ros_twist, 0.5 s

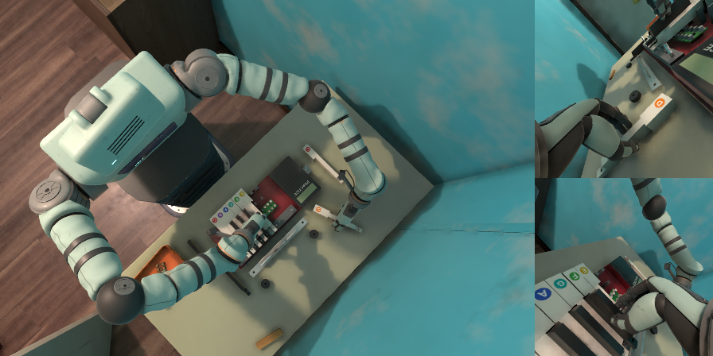R 456 62 80, -1 4 -100, 0 100 4, 6, tips 13 30 104, 20 48 106, 5 48 105. L 635 257 22, 4 -13 -99, -33 93 -14, 20, tips 13 -23 104, 20 -55 105, 5 -56 105. Base. Camera 477 69 1208, -8 10 -99, 71 71 1

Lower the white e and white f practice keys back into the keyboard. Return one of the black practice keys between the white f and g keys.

right_twist: {linear: {x: 0.001, y: -0.002, z: -0.028}, angular: {x: 0.00, y: 0.00, z: 0.00}}
right_gripper: {position: 0.000}
right_thumb: {thumb_x: 0.000, thumb_y: 0.000, thumb_z: 0.000}
right_index: {index_x: 0.000, index_y: 0.000, index_z: 0.000}
right_middle: {middle_x: 0.000, middle_y: 0.000, middle_z: 0.000}
left_twist: {linear: {x: 0.000, y: 0.000, z: 0.000}, angular: {x: 0.00, y: 0.00, z: 0.00}}
left_gripper: {position: 0.020}
left_thumb: {thumb_x: 0.000, thumb_y: 0.000, thumb_z: 0.000}
left_index: {index_x: 0.000, index_y: 0.000, index_z: 0.000}
left_middle: {middle_x: 0.000, middle_y: 0.000, middle_z: 0.000}
cmd_vel: {linear: {x: 0.000, y: 0.000}, angular: {z: 0.000}}
